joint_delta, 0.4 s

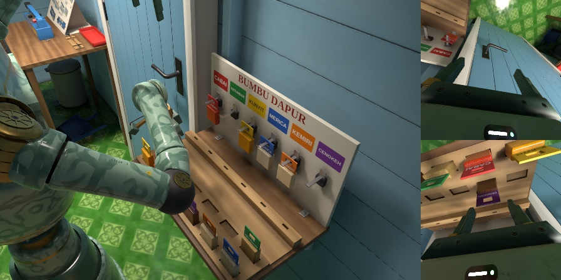R joints 59 28 -68 115 88 -125 117, 447 -97 124, 31 0 -95, 2 100 0, 71. L joints 131 25 -103 79 150 -122 102, 522 164 445, 18 14 -97, -16 98 11, 110. Torso joints 381. Base. Camera 98 -777 780, 44 63 -64, 82 -57 0

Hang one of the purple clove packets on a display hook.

R501509497511509495508500 B500500500
